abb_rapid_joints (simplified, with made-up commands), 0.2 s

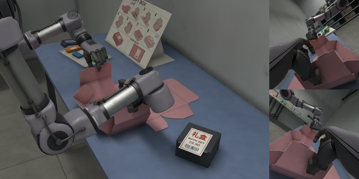R joints 8 9 99 76 -91 -72, 441 -110 144, 4 51 -86, 7 86 51, 35, tips 15 12 112, 24 81 114, 5 44 74, -11 40 66, -27 38 60. L joints 8 13 98 79 -90 -73, 439 131 141, 4 -50 -86, -8 86 -50, 35, tips 15 -12 112, 24 -80 114, 5 -44 74, -11 -40 66, -27 -38 60. Torso joints 542. Base. Camera -36 -938 802, 44 72 -54, 85 -52 0
T_ROB_R: MoveAbsJ [8.3,9.3,98.8,76.4,-90.9,-71.8], v10, fine, tool0;
T_ROB_R: g_MoveTo 34.7;
T_ROB_R: Set_thumb [14.8,12.5,112.5];
T_ROB_R: Set_index [23.9,80.7,113.6];
T_ROB_R: Set_middle [5.0,43.7,74.1];
T_ROB_R: Set_ring [-11.3,39.8,65.8];
T_ROB_R: Set_little [-27.1,37.7,59.8];
T_ROB_L: MoveAbsJ [7.8,12.6,98.3,79.2,-90.0,-72.5], v10, fine, tool0;
T_ROB_L: g_MoveTo 34.5;
T_ROB_L: Set_thumb [15.2,-12.4,112.3];
T_ROB_L: Set_index [23.8,-80.2,113.5];
T_ROB_L: Set_middle [5.0,-43.7,74.1];
T_ROB_L: Set_ring [-11.3,-40.2,65.9];
T_ROB_L: Set_little [-27.0,-37.6,59.5];
Set_torso [542.0];
Set_base [0.0,0.0,0.0];

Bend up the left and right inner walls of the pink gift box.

T_ROB_R: MoveAbsJ [8.5,13.6,96.1,77.6,-90.4,-74.1], v300, fine, tool0;
T_ROB_R: g_MoveTo 34.2;
T_ROB_R: Set_thumb [14.6,12.8,112.5];
T_ROB_R: Set_index [24.3,80.8,113.6];
T_ROB_R: Set_middle [5.0,43.8,74.1];
T_ROB_R: Set_ring [-11.3,39.8,65.9];
T_ROB_L: MoveAbsJ [8.6,16.7,94.4,79.7,-90.1,-75.8], v300, fine, tool0;
T_ROB_L: g_MoveTo 34.3;
T_ROB_L: Set_thumb [15.3,-12.4,112.1];
T_ROB_L: Set_index [24.0,-80.0,113.8];
T_ROB_L: Set_middle [5.0,-43.7,74.2];
T_ROB_L: Set_ring [-11.4,-40.2,66.0];
T_ROB_L: Set_little [-27.1,-37.6,59.6];
Set_base [0.0,0.1,0.0];
